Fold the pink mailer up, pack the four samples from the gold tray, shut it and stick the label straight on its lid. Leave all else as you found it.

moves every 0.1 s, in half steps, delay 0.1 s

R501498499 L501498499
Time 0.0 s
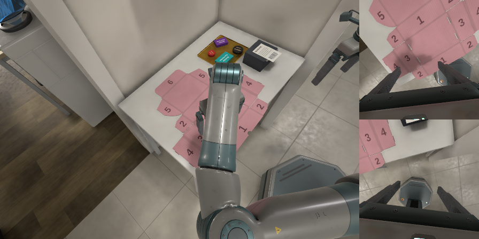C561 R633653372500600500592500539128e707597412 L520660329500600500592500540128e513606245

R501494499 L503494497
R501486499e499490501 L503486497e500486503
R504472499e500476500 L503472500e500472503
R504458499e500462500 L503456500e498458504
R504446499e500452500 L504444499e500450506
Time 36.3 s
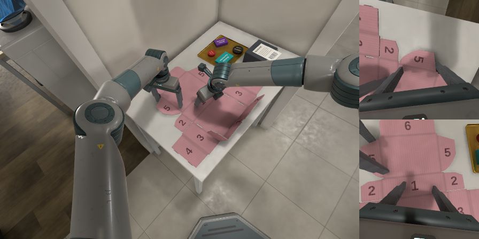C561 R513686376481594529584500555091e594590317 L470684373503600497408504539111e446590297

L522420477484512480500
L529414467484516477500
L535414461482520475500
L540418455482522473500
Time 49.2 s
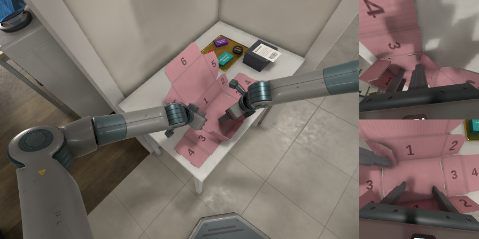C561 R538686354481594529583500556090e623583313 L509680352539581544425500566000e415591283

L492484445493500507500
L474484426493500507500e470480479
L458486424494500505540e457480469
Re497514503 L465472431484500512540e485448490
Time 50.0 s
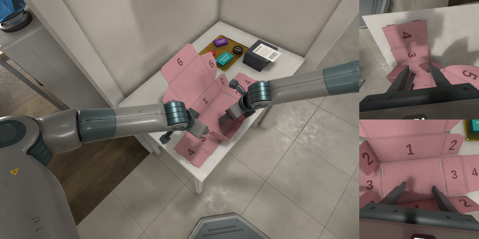C561 R538686354481594529583500556090e624583313 L505669333525593529424500565079e414577282

L540458501478500518540
L524476502488500511520
L513488502
hold
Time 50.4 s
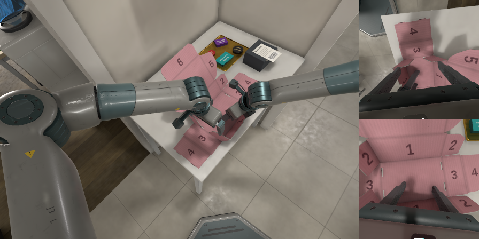C561 R538686354481594529583500556090e623583313 L511663333515597518424500565127e427568289

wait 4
L500500500
hold
hold
L494516503
L491530505501498501500
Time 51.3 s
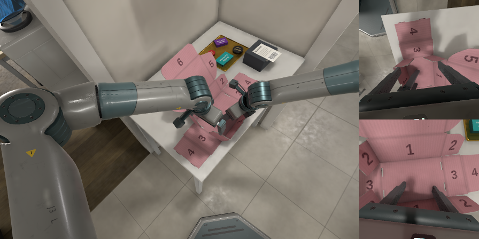C561 R538686354481594529583500556090e624583313 L511662333515597517424500565127e428567289

L491536505e510520507
L497530503e508514506
L500518500
L500518497
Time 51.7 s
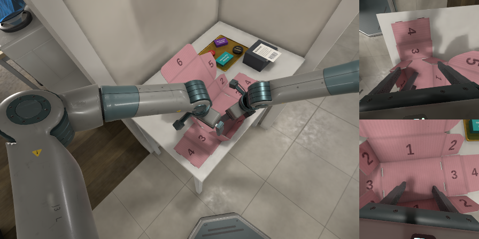C561 R538686354481594529583500556090e624583313 L510667335514597519424499565127e429569290

L503518497499500501500
L504520496499500501481
L507522496
L509522495499500501477
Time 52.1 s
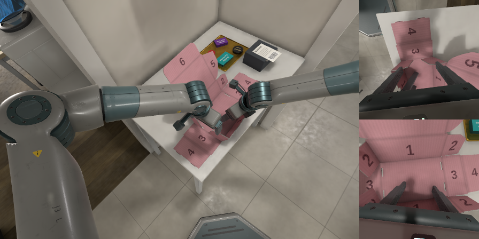C561 R538686354480594529583500556090e624583313 L510667334514597519424498565107e429569290

L510524496496500498500
L509522497496500498485
L507522496
hold
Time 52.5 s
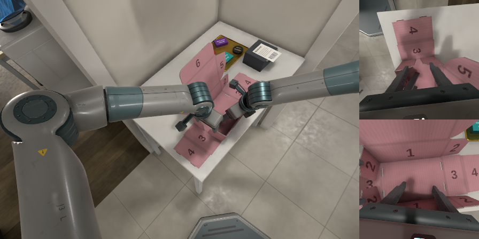C561 R538686354480594529583500556090e624583313 L512668334514597518424499565072e430571290

hold
R503506497
R504494496499500499500
R501478499493500496500
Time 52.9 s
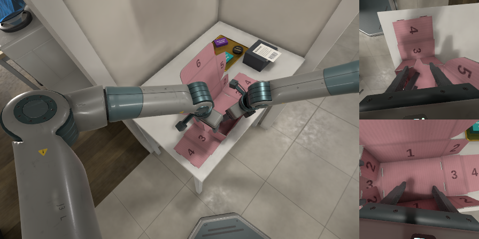C561 R538686354481594529583500556090e624583313 L512668334514597518424499565072e430571290

R501464510490500493477
R514462550499500499500
R533474590510500507474
R552484619518502513500e537514490
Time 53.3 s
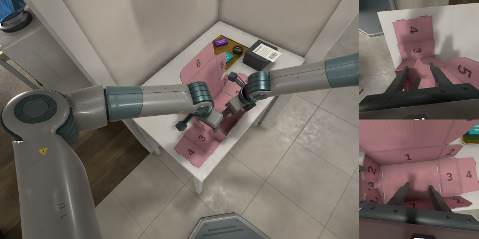C561 R540680359482595526582500557054e622579313 L512668334515597518424500565072e430571290

R557488628524502516478e537522490
R557488628525502515500e536524488
R554488628526500516478e526530492
R550490629524500516500
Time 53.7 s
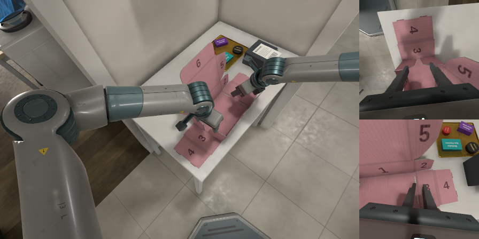C561 R550678382474589538583500556008e630582311 L512668334514597518424500565072e430571290

R537490630524500516500
R492498620517504515500
R443504606510506513500
R411510586502508511500
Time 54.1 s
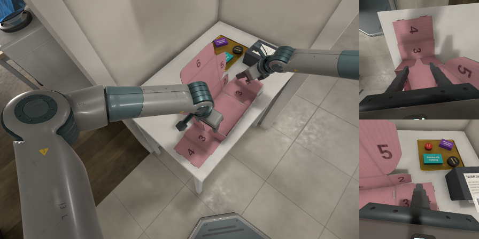C561 R553677404466581548583502555000e629589311 L512668334514597518424500565072e430571290

R409510564500506511500
R423510517497500506500
R440506474496494498500
R476500451490494493500
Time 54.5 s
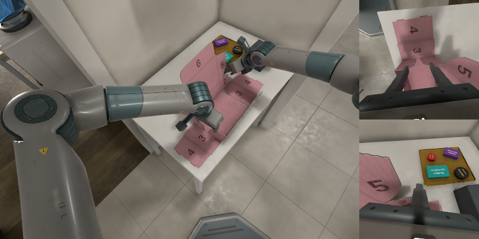C561 R539679413463580548584507554000e611598315 L512668334515597518424500565072e430571290

R512492445483496491500
R546488438478500488500
R559484428474502486500
R551482411471502486500
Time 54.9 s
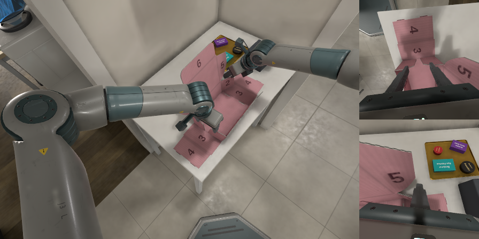C561 R541678403467586539584507554000e614593315 L512668334515597518424500565071e430571290

R527484398469502488500e526456495 Le504514504
R495488395469500491500
R468492404472500493500
R451498425476498498500
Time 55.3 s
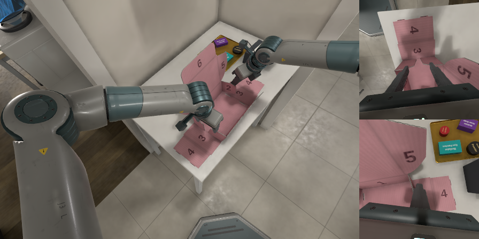C561 R545675386474594523585511552000e620585314 L512668334515597517424500565072e430571290

R444502446480498502500
R440504468484500504500
R441506484490500504500
R458504493
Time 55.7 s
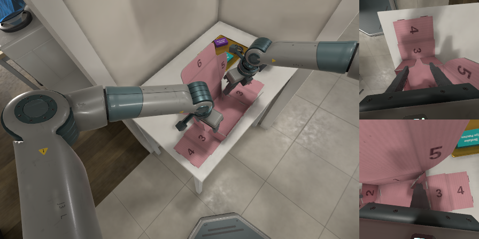C561 R535676377473596512584517551000e615585315 L512668334515597518424500565072e430571290

R484502498
R527496505503500500500
R560492515507500496500
R582492544512500492500
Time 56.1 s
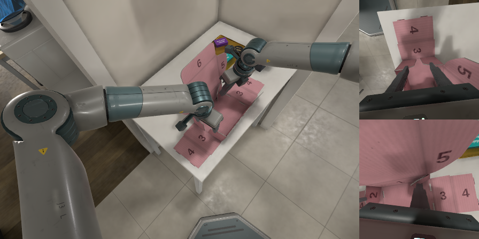C561 R534676377473596512584518551000e612586315 L512668334515597518424500565072e430571290

R587496563513500488500e513492499
R600500560512498478500
R613504539512496469500
R624506518510496464500
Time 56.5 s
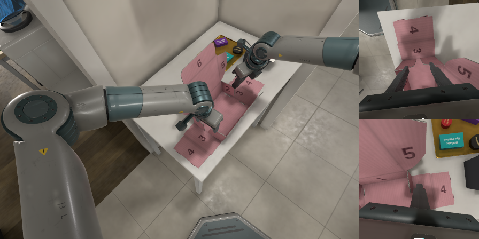C561 R551676387482597519585506552000e617584315 L512668334515597518424500565072e430571290

R629506505508498465500
R621508480502500470500
R610512454496502479500
R595512438495502486500
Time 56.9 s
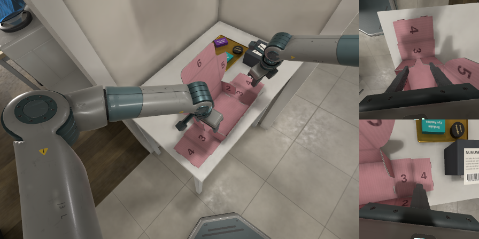C561 R573677386501597522584487553000e623580313 L512668334515597518424500565072e430571290

R577512436493502490500
R529510434490502498500e536492486
R483506439487502504500e506494497
R456500462482502501500
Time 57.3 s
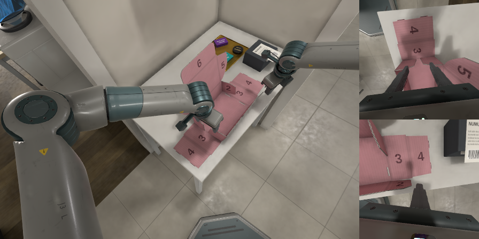C561 R584679375505598518584486553000e635577309 L512668334514597518424500565072e430571290

R449492493479502495500
R440484518482502495500
R428478526483500499500
R415476517486500502500
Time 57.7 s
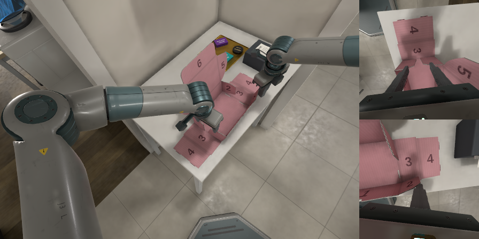C561 R575678374507600507584491553000e626577312 L512668334514597518424500565072e430571290

R407478500486500505500
R413484478484500507500
R428490464484500507500
R445496447486500508500
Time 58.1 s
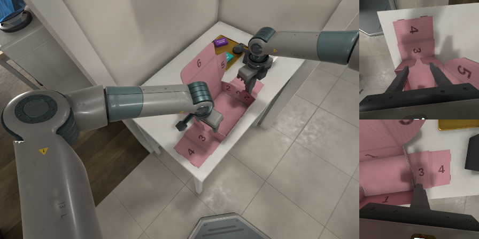C561 R559674373504600496584499554000e612580315 L512668334514597518424500564072e430571290

R461502435486500508500
R480508429487500507500e513498499
R495510433490500504500e521496496
R503508453e517498498
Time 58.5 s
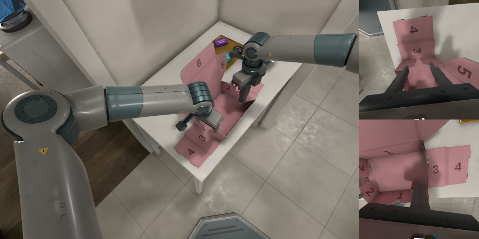C561 R552675362500599488584506554000e611580316 L512668334515597518424500565072e430571290

R505502482497500500500e501506501
R502494528500500497500
R505488567506500495500
R526488589510500490500
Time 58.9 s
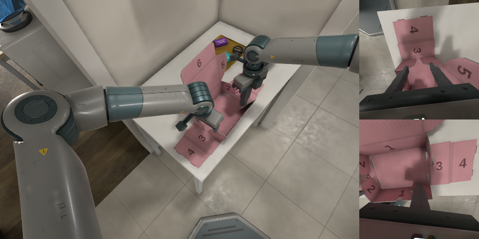C561 R553675362500599487584507554000e613579315 L512668334515597518424500565072e430571290

R548488589514504489521
R540462575514530500500
R517432559512558513538
R492432538505578517500
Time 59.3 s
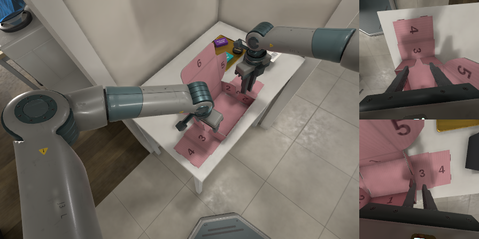C561 R559671377502600494589501545035e608580316 L512668334515597518424500565072e430571290

R480456516495586513516
R473484501484590507500e469502502
R473494495480590502517
R473498492479590501500
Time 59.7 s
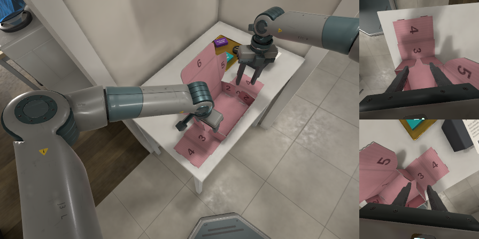C561 R555663380492599492599508493068e609577316 L512668334515597518424500565072e430571290

R473500492477586499509
R478502491479576498500
R482502492482558498500
R489500494490536498500
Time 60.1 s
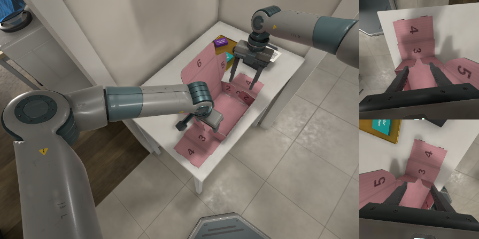C561 R551664379486598485583503444080e603579316 L512668334515597518424500565072e430571290

hold
hold
hold
hold
R500514494499500499495
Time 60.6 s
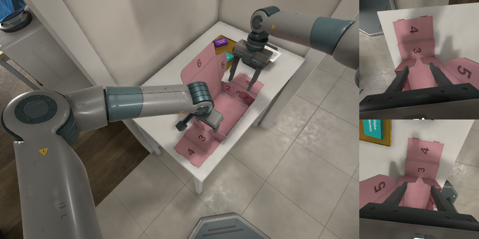C561 R550664378485597483576500435080e601580317 L512668334515597518424500565072e430571290

R500526492
R500534492
R500530494
R500520494
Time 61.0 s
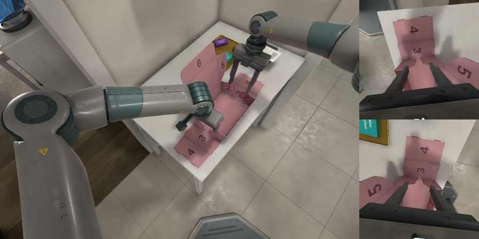C561 R550668377486597482576499435075e601582317 L512668334515597518424500565072e430571290

R497512494 L500514497
R496512493 L500500497
R495512491 L497484491499506501490
L480464464500528511500e490464490
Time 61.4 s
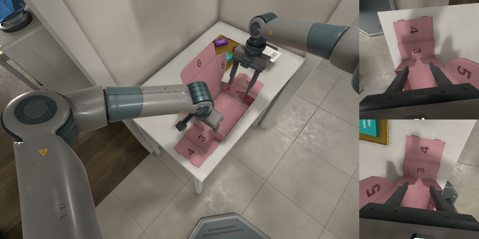C561 R550668377486597483576500435074e601583317 L512668334514597517424500565072e430571290

L459452437502556520500e478444480
R499512493500500500500 L446462425504576524500
R499512493500500500497 L443486428502586523500
L445508433501590521500
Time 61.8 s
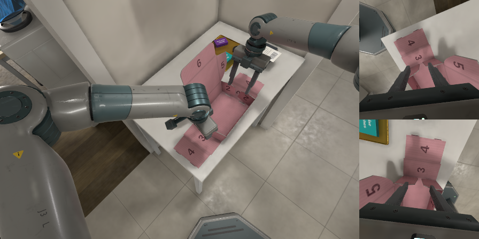C561 R549668377485597483576500435073e602582317 L505662324509598515451491587062e426563287

R499512496 L449520440498592518500
L455532449498592516500e472510485
L460544458498592513500e479516489
R499512493 L470564471498592510500e487530498
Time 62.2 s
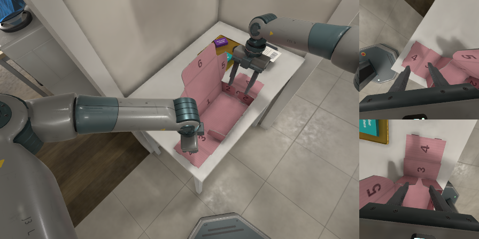C561 R549669377485597483576500434070e602582317 L497665315506599511500489599062e419563283

R497512491499500499503 L478580480498588510500e500546508
R495514489499500499503 L486580491498578507500e507548513
R495514489 L493566496498562504500e504542510
L497540500500536500500e507526507
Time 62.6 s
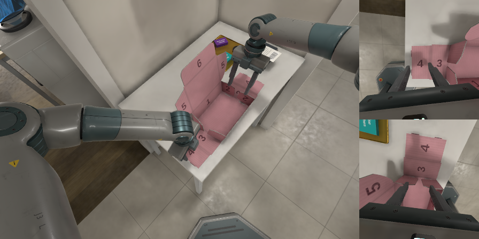C561 R549668376485597483575500434072e602582317 L492679310505600507556491582062e418569283

L499518499500516500500e503514503
hold
hold
hold
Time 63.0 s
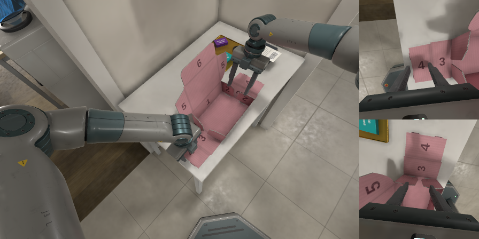C561 R548668376485597483575500434072e602582317 L492683310506600506565491575062e418572284

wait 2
L501510501
L504522504
L506526503
L506520503
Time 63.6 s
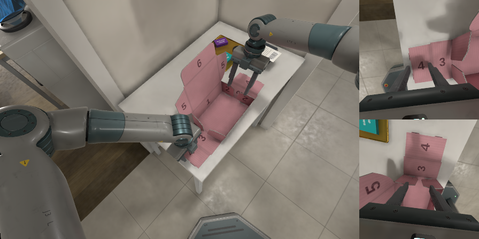C561 R548668376485597483575500434072e602582317 L492684311506600506565491575062e419573284

L505512506
L508506509
L510506510501500499497
L508504509
